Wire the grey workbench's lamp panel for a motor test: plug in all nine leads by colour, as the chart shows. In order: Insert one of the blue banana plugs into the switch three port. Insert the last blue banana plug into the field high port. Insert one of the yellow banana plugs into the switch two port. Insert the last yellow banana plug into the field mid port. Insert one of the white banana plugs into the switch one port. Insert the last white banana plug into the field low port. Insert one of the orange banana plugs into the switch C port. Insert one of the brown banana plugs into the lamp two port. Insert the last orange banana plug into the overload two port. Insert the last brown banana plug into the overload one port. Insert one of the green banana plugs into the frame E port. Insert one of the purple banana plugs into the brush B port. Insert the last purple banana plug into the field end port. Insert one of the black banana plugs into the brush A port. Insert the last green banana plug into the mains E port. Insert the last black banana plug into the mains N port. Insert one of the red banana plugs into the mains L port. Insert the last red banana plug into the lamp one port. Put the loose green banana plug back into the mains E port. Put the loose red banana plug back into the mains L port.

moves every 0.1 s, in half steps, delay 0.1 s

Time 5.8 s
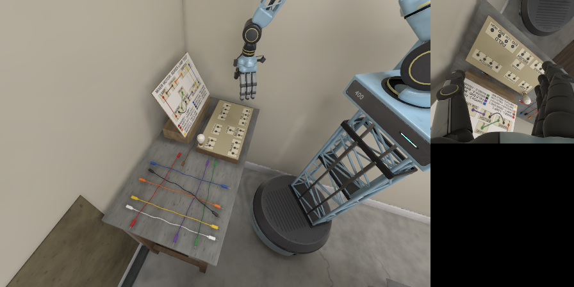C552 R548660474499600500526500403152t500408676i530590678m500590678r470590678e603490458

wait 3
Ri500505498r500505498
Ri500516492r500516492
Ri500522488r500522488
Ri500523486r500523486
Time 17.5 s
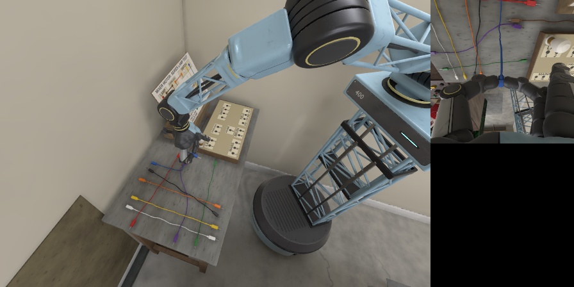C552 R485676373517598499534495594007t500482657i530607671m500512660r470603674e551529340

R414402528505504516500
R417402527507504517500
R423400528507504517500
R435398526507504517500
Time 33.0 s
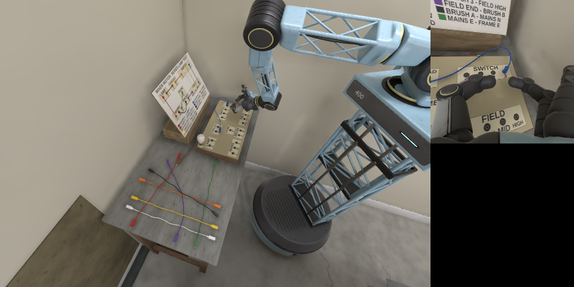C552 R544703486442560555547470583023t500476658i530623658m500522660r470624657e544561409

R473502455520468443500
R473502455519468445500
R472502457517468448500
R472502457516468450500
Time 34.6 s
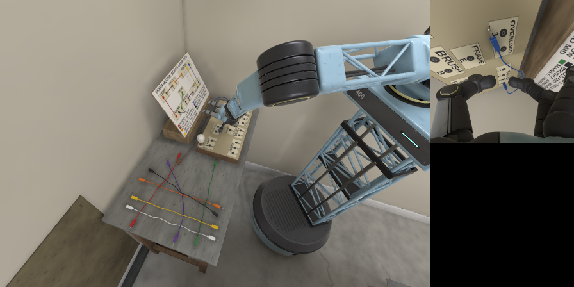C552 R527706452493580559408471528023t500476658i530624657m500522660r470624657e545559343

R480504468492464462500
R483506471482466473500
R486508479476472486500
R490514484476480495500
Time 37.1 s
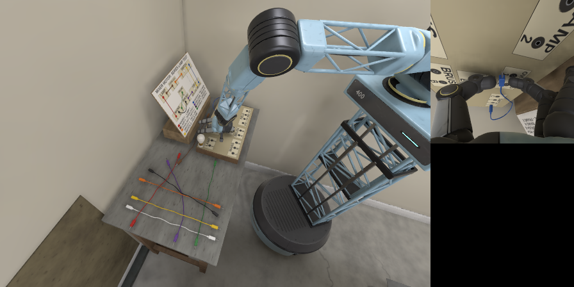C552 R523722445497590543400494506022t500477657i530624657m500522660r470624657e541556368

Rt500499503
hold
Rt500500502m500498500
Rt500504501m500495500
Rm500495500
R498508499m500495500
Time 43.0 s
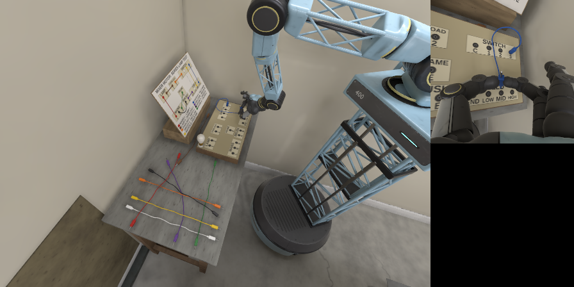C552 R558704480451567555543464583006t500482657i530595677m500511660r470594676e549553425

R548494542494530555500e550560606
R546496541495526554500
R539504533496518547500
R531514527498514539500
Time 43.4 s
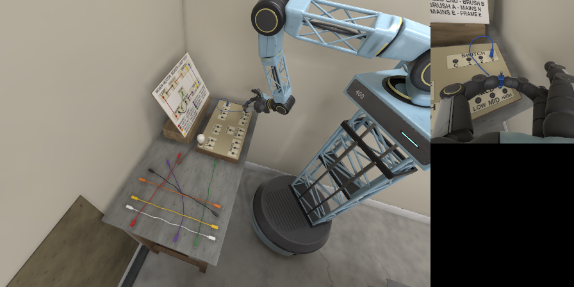C552 R567702489442551564569489572006t500482657i530595677m500511660r470594676e559564445

R520524519500508527500
R509528509502504514500
R504526502t500507497m500489495
R501518498t500504498i500499500m500493497
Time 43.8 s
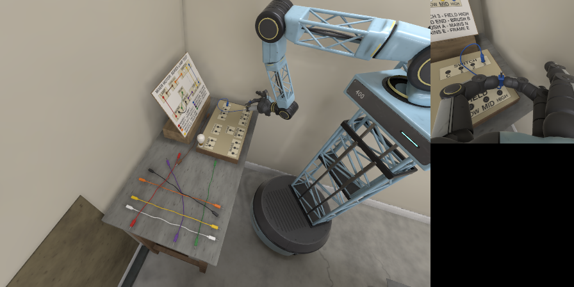C552 R570707493438541567574501568006t500482657i530595677m500511660r470594676e564574452

Rt500503499m500494498
R500502500
hold
Rt500504498
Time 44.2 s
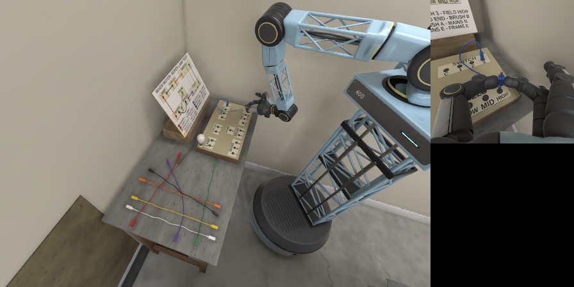C552 R570708493438541567573501568007t500482657i530594677m500512661r470594676e564575452

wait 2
R501510498
R500518496
R500522496
R498520499
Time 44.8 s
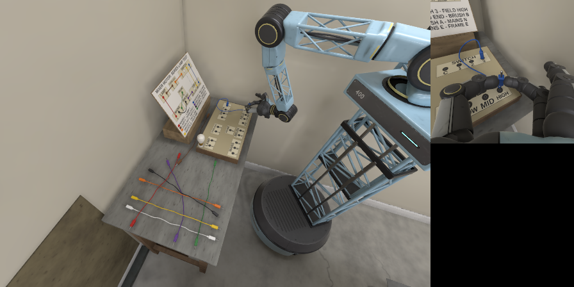C552 R570711492438541567573501568007t500482657i530594677m500512661r470594676e564578452

R497516501
R497514501
R497512501t500504498i500501500m500492496
R500510500m500495497
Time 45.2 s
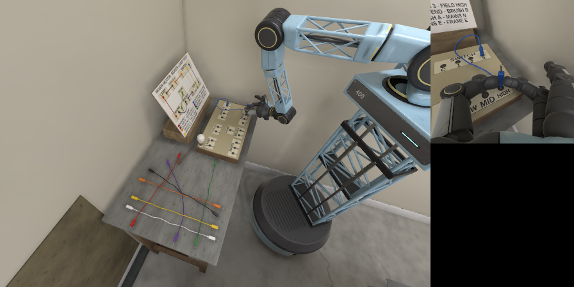C552 R570714492438541567573501568005t500482657i530594677m500511661r470594676e565580452

Rt500504498m500493496
R500504500t500505498m500492496
R500502500t500506497m500491495
Rm500489494
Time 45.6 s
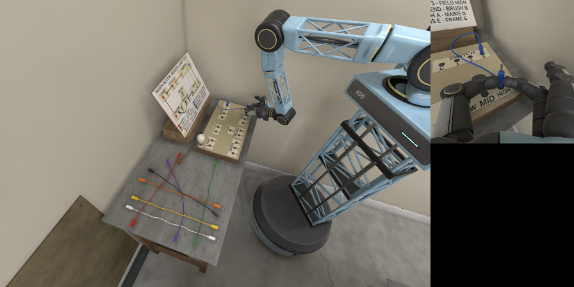C552 R570715492438541567573501568005t500482657i530595677m500511661r470594676e565581452

Rt500507496m500488493
Rt500508496m500487493
hold
hold
R500508500
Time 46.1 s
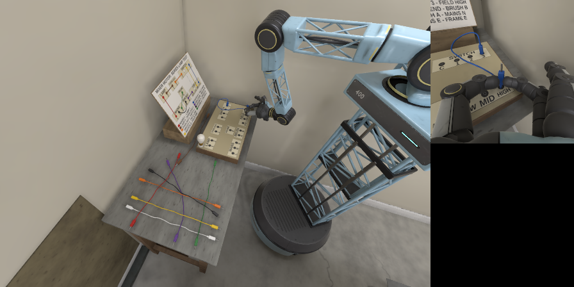C552 R570715492438541567573501568005t500483657i530595677m500511661r470594676e565581452

R500514500e496512494
R500512500
Rt500509495m500486492
hold
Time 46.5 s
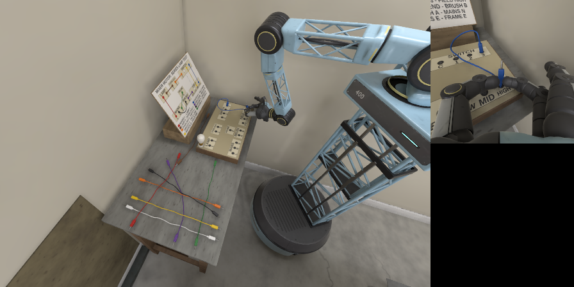C552 R570716492438541567573501568005t500483657i530595677m500510660r470594676e565583451

hold
hold
R500500500t500508496m500489494
R500496500t500503499m500496498
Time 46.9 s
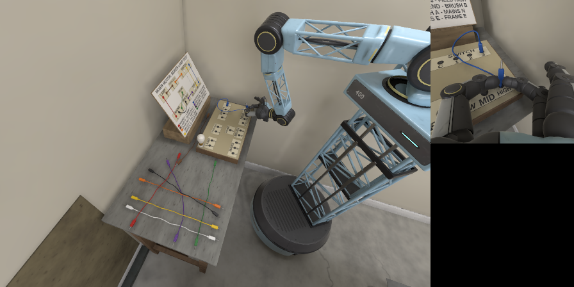C552 R570716492438541567573501568004t500483657i530595677m500510660r470594676e565583451

R496486503499500497500t500499500m500501500
R496476504499500493500
R492476507499500488500t500498500
R491484509497500487500t500498500m500502500
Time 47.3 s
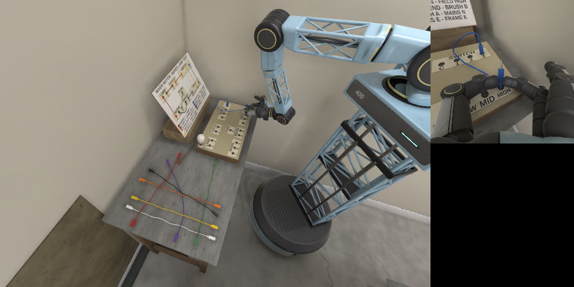C552 R570713493439544566573499568006t500482658i530595677m500511661r470594676e563577450

R490492506t500496500i500513493m500507500r500514493
R496496503t500497500i500520488r500520489
Rt500499500i500522486r500522487
Rt500501500i500516489r500516489
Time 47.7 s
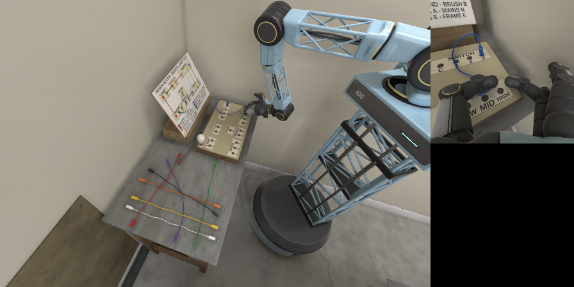C552 R568712494441547566573496568015t500479658i530609669m500517660r470609669e562574450

Ri500511491r500511491
Ri500507494r500507494
hold
Ri500504497
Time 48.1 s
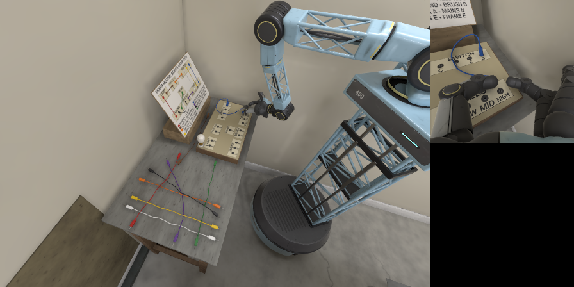C552 R568712494441547566573496568015t500480658i530621660m500518661r470623659e562574450

Rr500501499
hold
Rt500503500m500496499r500501499
Rt500505500m500494499
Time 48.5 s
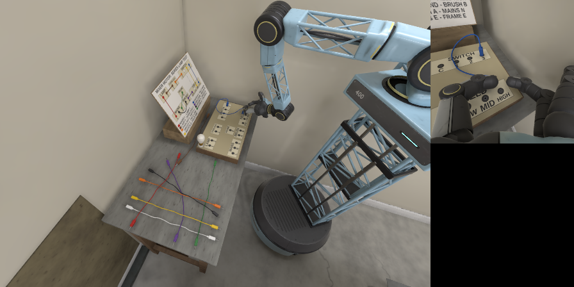C552 R568712494441547566573496568014t500480658i530623659m500518661r470624657e562574450

hold
Rt500504500m500495500
Rt500504500m500495500
Rm500495500
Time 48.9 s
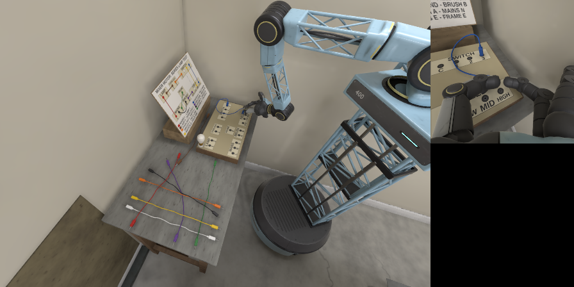C552 R568712494441547566573496568002t500485658i530622659m500511660r470624657e562574450

Rt500504500m500496500
Rt500504500
Rt500502500m500499500
R500500500t500501499i500500499m500496498r500497503
R500504500i500498502r500494505
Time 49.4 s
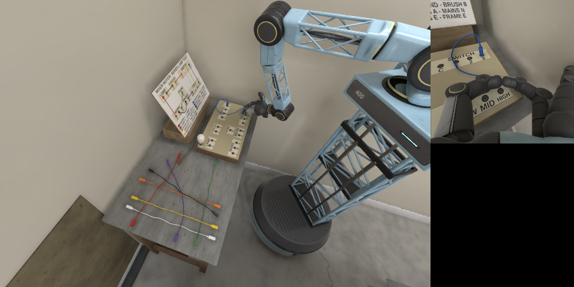C552 R568712494441547566573496568000t500488658i530622659m500508661r470624657e562574450

R500508500500500500500t500501498i500495504r500493506
R500512500i500492506r500493506
R500512500t500502499i500496503r500493505
R500514500i500501499
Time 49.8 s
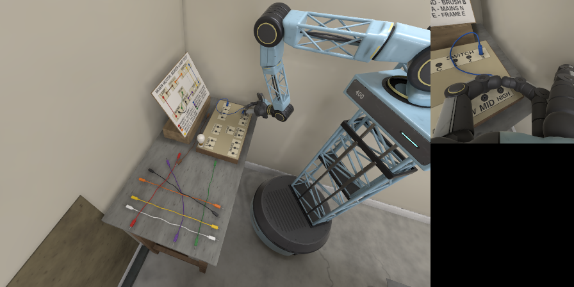C552 R568714494442547566574496568000t500488658i530612667m500507660r470616664e563576450

R500514500i500505496r500498501
R501510498r500497502
R501504498i500504497
Rt500501499
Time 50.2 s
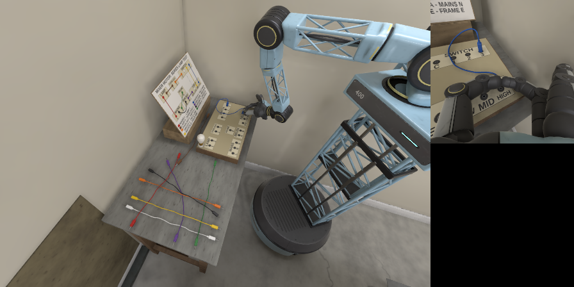C552 R568716494441547566573496568000t500488658i530613667m500507660r470612667e563578450

hold
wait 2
Rt500500499i500503498m500499499r500501499
Rt500495500i500505496m500506500r500507495
Rt500490501i500505496m500513500r500512491
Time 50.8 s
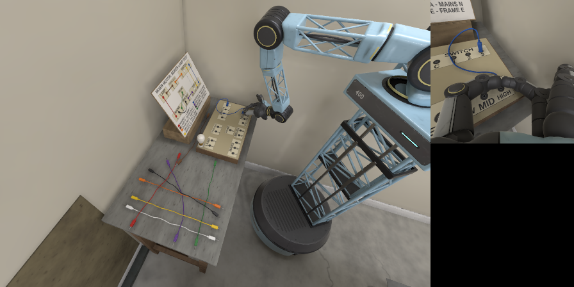C552 R568716494441547566573496568000t500487658i530616664m500507660r470611668e563578450

R501498498t500489502i500506495m500514501r500512491
R505494494t500492500i500506495m500510500r500508493
R511490488
R518482478
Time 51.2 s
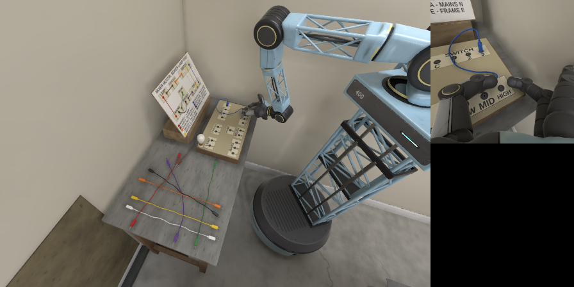C552 R569715493442547566573496568021t500477658i530622659m500521660r470623658e563577450

R527474469i500502498
R537462458e493488492
R539450455i500502498e491478491
R534430459i500503497e492458494
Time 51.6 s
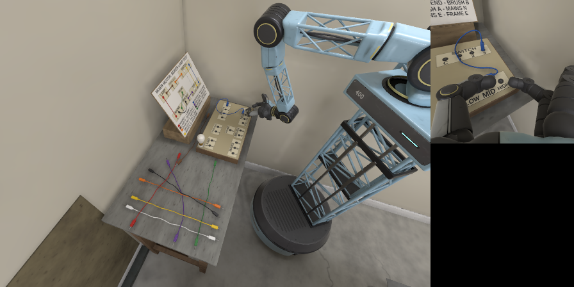C552 R575709486442547566573496568023t500476658i530622659m500522660r470624657e561574448

R527412469e492438494
R515398483
R505396494
R500414500
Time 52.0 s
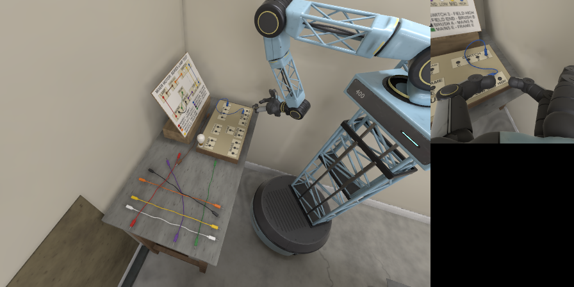C552 R580691481442547566574496568023t500476658i530623659m500522660r470624657e560557447

R500440500e500442491
R497470501e499472493
Re498494495
hold
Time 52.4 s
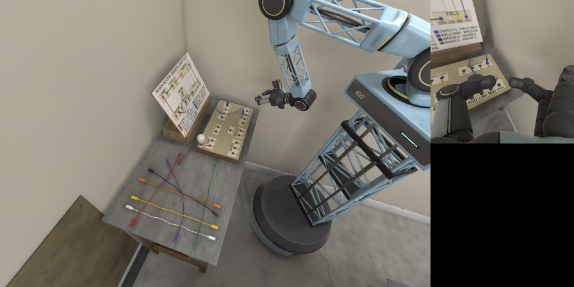C552 R580680481442547566573496568023t500476658i530623659m500522660r470624657e560549446

hold
hold
hold
R497502501495502497500
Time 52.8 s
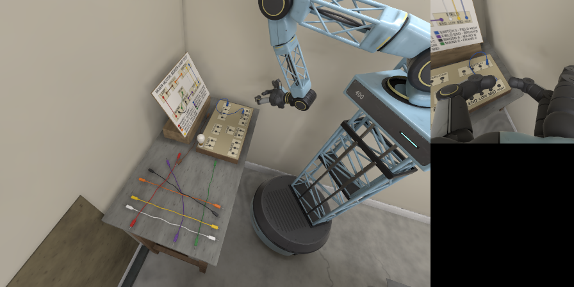C552 R580680481441547566573496568023t500476658i530623659m500522660r470624657e560550446

R496506503490504493500
R490512506482510487500
R487518509474514480500
R482522509467516477500e529400501
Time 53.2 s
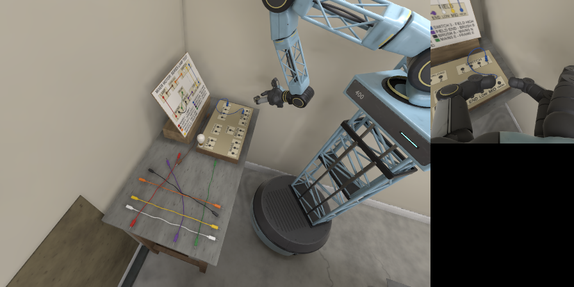C552 R578683482450558564577497564023t500476658i530623659m500522660r470624657e562540445

R482524509465518476500e532398503
R482524509463518475500
R480524508463518472500
R479522510463518472500
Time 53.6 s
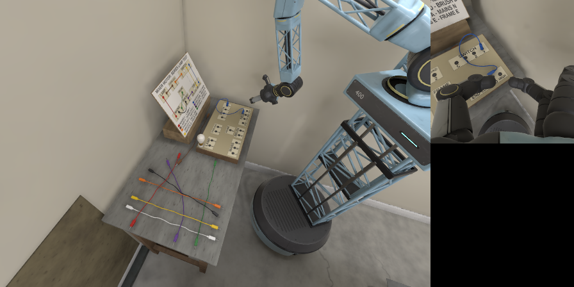C552 R575689484469579553584497554023t500476658i530623659m500522660r470624657e567523445

R479522510463518475500
R481522511463518475500
R481524511462516474500
R478524512463516472500
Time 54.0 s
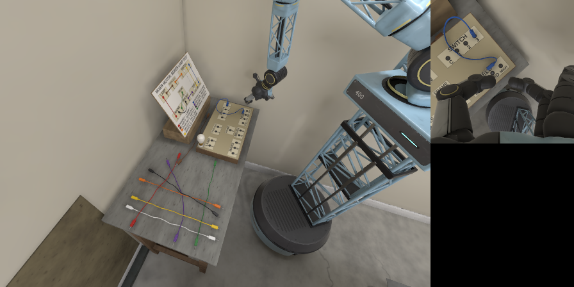C552 R572695485490593534589493545023t500476658i530623659m500522660r470624657e571516445

R478524512462516474500
R478526509461516476500
R480526512458518477500
R480528512454518479500
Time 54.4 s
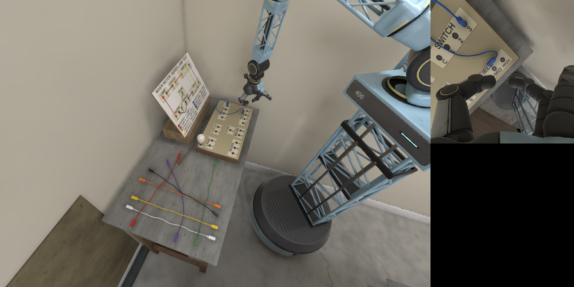C552 R568700487511599509592487536023t500476658i530622659m500522660r470624657e570521448

R480528512453516483500e535566573
R482530513449516490500e551580591
R485532512451516495500e557588591
R487530509457514501500
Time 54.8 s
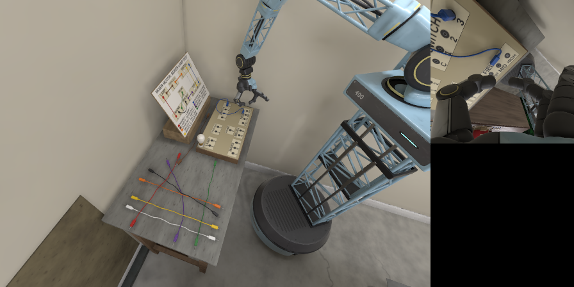C552 R565706488520595475595488529023t500476658i530622659m500522660r470624657e578536464

R491528504470508503500
R496522503482504504500
R498516499492502503500
hold
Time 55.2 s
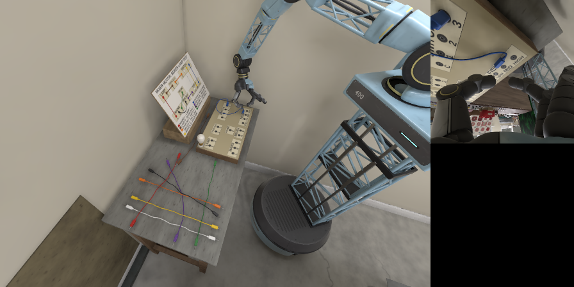C552 R563710489518590460596493527023t500476658i530622659m500522660r470624657e583546472

hold
hold
hold
hold
R500512500
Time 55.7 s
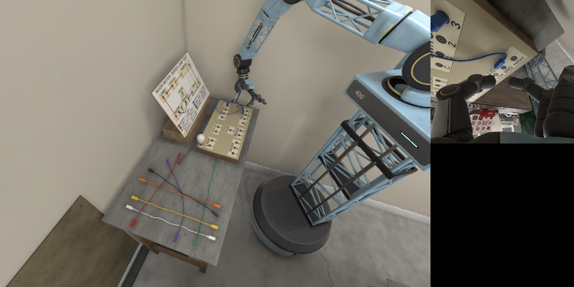C552 R563711489518590460596493527023t500476658i530622659m500522660r470624657e583546472

R502524501
R503538499
R502546501499500502500
R503544499
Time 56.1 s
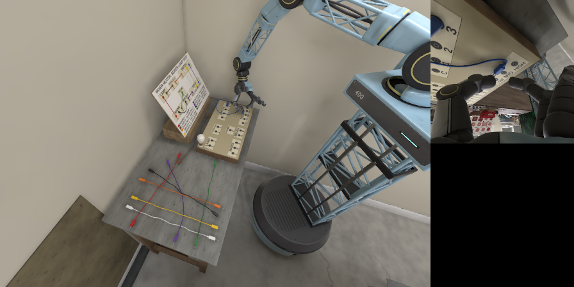C552 R563718489518590460596493527023t500476658i530622659m500522660r470624657e583553473

R502532501
R500520500
R501512498
R501506498
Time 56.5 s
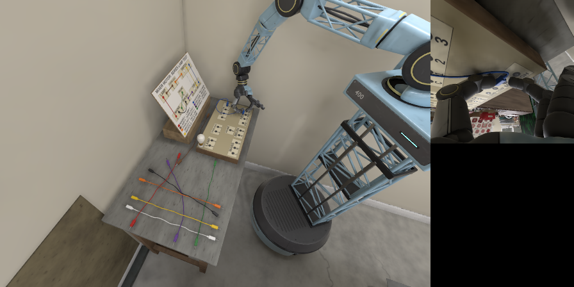C552 R563722489517590460596494527023t500476657i530622659m500522660r470624657e583557473

Rt500500501
hold
Rt500500502
Rt500499502
hold
Rt500499502
hold
R504506500t500500502i500502498m500499500
R508506506t500504501m500495500
R511508514
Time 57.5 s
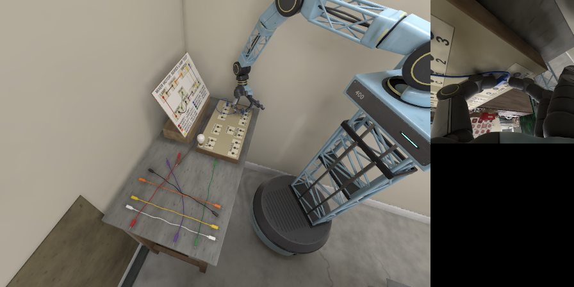C552 R563722489516590460596495527022t500477657i530622659m500522660r470624657e583557474

hold
Rt500503501m500495500
hold
Rt500502501m500501500
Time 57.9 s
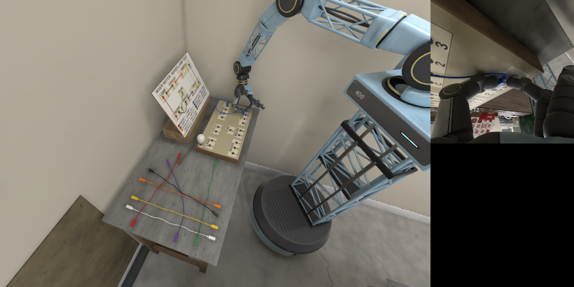C552 R564722491516590460596495527012t500481657i530621660m500516660r470624657e584558474

R506506501t500503501m500502500
hold
Rt500503501
Rt500503501
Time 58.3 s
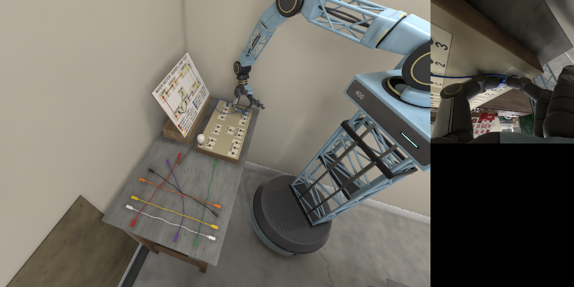C552 R564722491516590460596495527011t500483657i530621660m500517660r470624657e584558474

Rt500503501
Rt500503501
R504500500t500503501
R504494500t500499501m500497499
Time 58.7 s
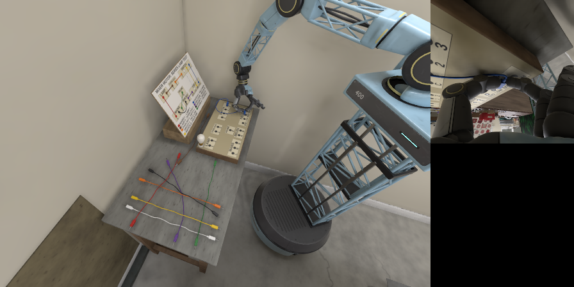C552 R564722491516590460596494527009t500486657i530621660m500518660r470624657e584558474

R503478499t500502498i500500499m500492496r500497503
R501462498t500505497i500496503m500487494r500494505
R500452500t500505497i500493506m500490496r500493506
R500456500t500502498i500493505m500495498r500492506e505458498
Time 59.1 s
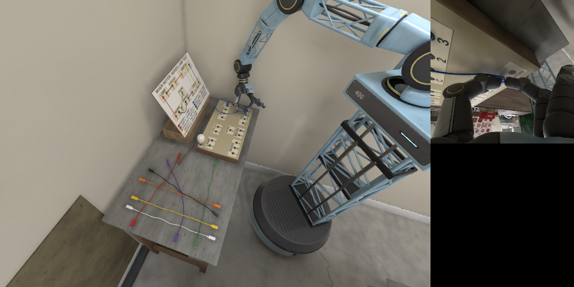C552 R565717491517590460596494527005t500486658i530616664m500514659r470621660e584552473

R502472501t500503498i500495504m500495498r500492506e506474501
Ri500496503r500492506e504492502
Ri500495503r500492505
R498500499i500497502r500492505
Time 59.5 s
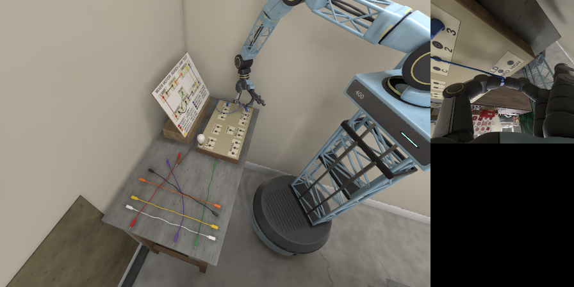C552 R565712491517590460596494527005t500485658i530610669m500514659r470612667e585548474

Rr500492505
Ri500497501r500492505
Ri500498501r500492504
Ri500497501r500492504
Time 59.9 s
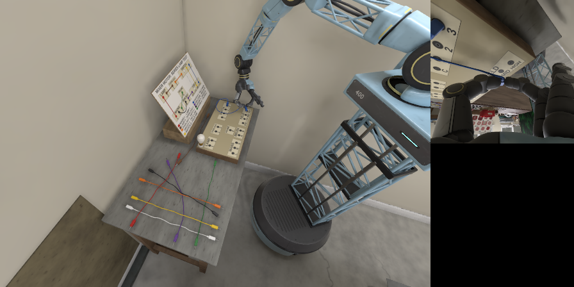C552 R565712491517590460596494527005t500485658i530605672m500514659r470602673e585548473

Ri500495502r500494503
R502498501506498501500
R503496499513494502500i500494503
R504492497524490505500i500494503
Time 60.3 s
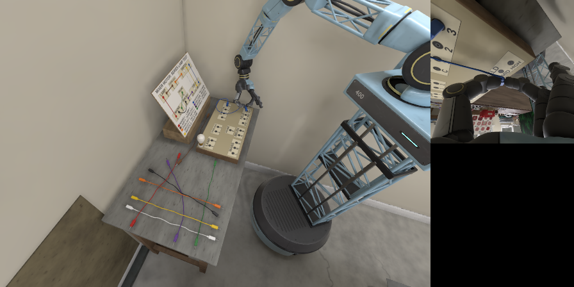C552 R565712491517591462596494528005t500485658i530600674m500514659r470595676e584546472

R505490498533486510500
R507490499543482513500t500504498m500494497
R507490499546480515500t500505497m500492496
R505488498547480517500t500506497m500491496
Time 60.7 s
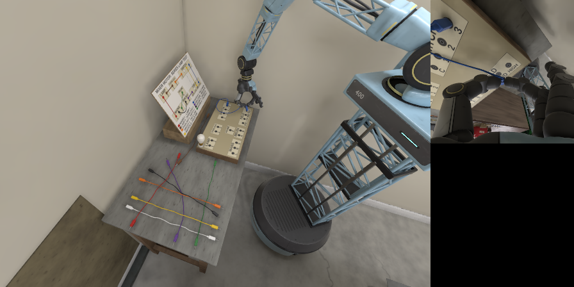C552 R566711492512598486593494536005t500485658i530595676m500514659r470595676e579534464

R507488499547480517500t500507496m500489495
R511488501546480519500t500508496m500488494
R510490498544480520500
R507490499543480522500t500509495
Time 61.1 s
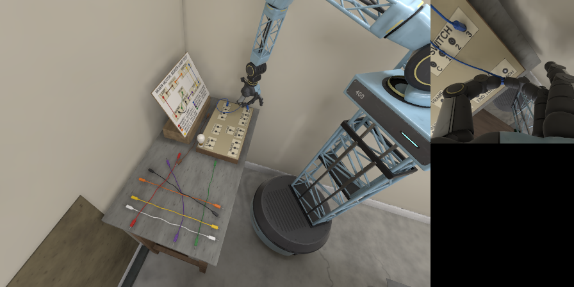C552 R567709492497598518588494547005t500485658i530595676m500513659r470595676e576527458

R507490499543482522500m500487493
R507492499542482523500
R507492499541480525500
R509494500540480527500
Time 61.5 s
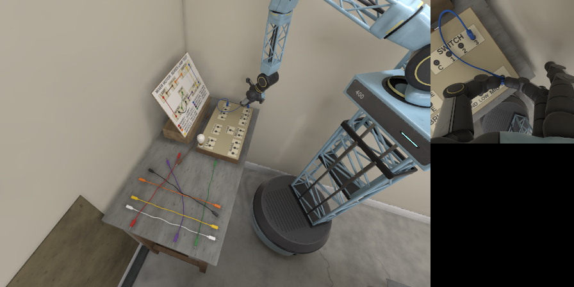C552 R567706493478588542582493557004t500486658i530595676m500513659r470595676e574531458

R510496498538482526500
R508504497533484523500
R505512498528486521500
R504522500519490516500
